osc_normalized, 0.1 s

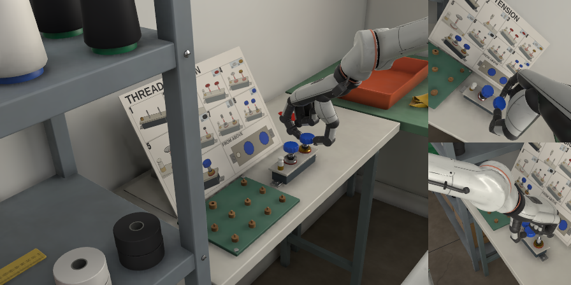R 522 -65 76, 0 -1 -100, 100 4 0, 17, tips 25 40 154, 24 92 156, 9 64 89, -14 61 79, -31 60 72. Base. Camera -41 831 656, 62 -62 -48, -72 -69 -5

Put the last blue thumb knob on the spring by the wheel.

[0.030, -0.033, 0.009, 0.000, 0.000, 0.000, 0.98, 0.000, 0.000, 0.000, 0.000, 0.000, 0.000, 0.000, 0.000, 0.000, 0.000, 0.000, 0.000, 0.000, 0.000, 0.000, 0.000, 0.000, 0.000]
